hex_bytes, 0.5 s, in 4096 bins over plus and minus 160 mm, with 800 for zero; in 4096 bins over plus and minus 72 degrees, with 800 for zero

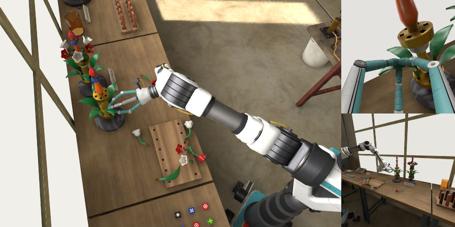R -270 1089 643, -93 30 -21, 11 79 61, 3, tips 0 -5 198, 4 3 198, -11 8 199. Base. Camera 1289, 1 87 49, 100 -1 0

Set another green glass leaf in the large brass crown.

7BB8288907838B4847EB88007F37FA80E801801800800800800800800
